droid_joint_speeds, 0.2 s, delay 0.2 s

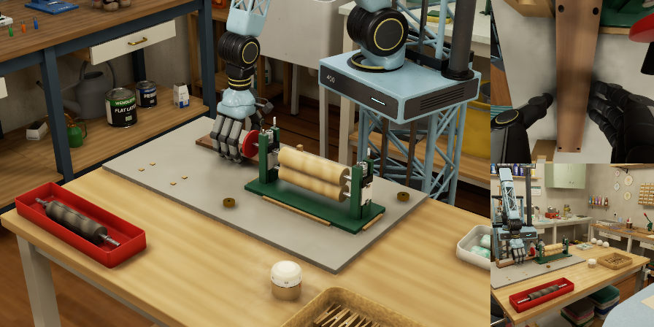R joints 13 24 13 134 -14 22 -5, 512 -14 41, 0 0 -100, 96 28 0, 70, tips 0 -48 176, 30 45 178, 0 45 178, -30 45 178. Torso joints 491. Base. Camera 1444 1498 936, -47 -75 -47, -84 54 -2

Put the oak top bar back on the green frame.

[0.00, 0.00, 0.00, 0.00, 0.00, 0.00, 0.00, 0.57, 0.000, 0.021, -0.005, 0.000, -0.012, -0.002, 0.000, -0.017, 0.000, 0.000, -0.017, 0.000, 0.000, 0.000, 0.000, 0.00]
